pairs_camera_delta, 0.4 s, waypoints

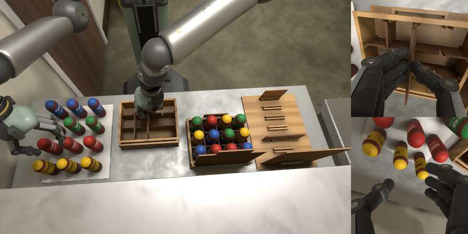R -363 75 568, 18 57 80, 75 -60 26, 48, tips 0 -33 145, 23 32 146, 0 32 146, -23 32 146. L -102 -23 732, -18 40 90, 98 1 20, 0, tips 0 9 144, 23 -6 147, 0 -7 146, -23 -7 146. Base. Camera 769, 1 -39 -92

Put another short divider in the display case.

R: position x=+0 y=+0 z=+0 rotation rx=+0.0 ry=-0.1 rz=+0.0 grip=+1 thumb thumb_x=+0 thumb_y=+0 thumb_z=+0 index index_x=+0 index_y=+0 index_z=+1 middle middle_x=+0 middle_y=+0 middle_z=+1 ring ring_x=+0 ring_y=+0 ring_z=+1 | L: position x=+0 y=+11 z=+24 thumb thumb_x=+0 thumb_y=-24 thumb_z=-14 index index_x=+0 index_y=+15 index_z=-7 middle middle_x=+0 middle_y=+14 middle_z=-6 ring ring_x=+0 ring_y=+13 ring_z=-6 | base forward=+0 left=+0 turn_left=+0.0
